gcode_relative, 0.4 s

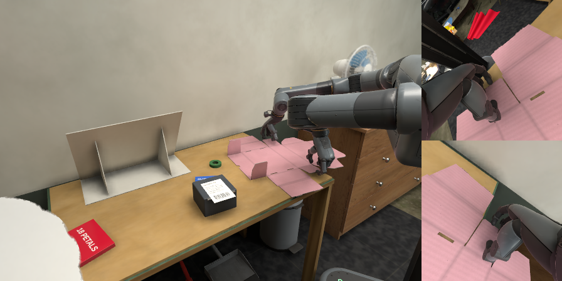R 563 -390 19, -19 17 -97, 70 -67 -26, 22, tips 18 21 108, 27 75 110, 6 44 75, -13 40 67. L 325 -167 30, 24 -22 -95, 69 -65 32, 23, tips 17 -20 107, 27 -76 110, 6 -44 75, -13 -40 67. Base. Camera 291 859 592, 41 -82 -41, -90 -43 -3

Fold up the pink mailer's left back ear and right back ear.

T1 G91 G1 X-7.0 Y7.6 Z33.1 A5.0 B5.4 C0.4 S20.4
T1 M100 (index) 0.2 -2.7 -0.6
T2 G91 G1 X14.1 Y-13.2 Z34.2 A-2.9 B-3.0 C-0.4 S20.3
T2 M100 (index) -1.0 3.2 -1.0
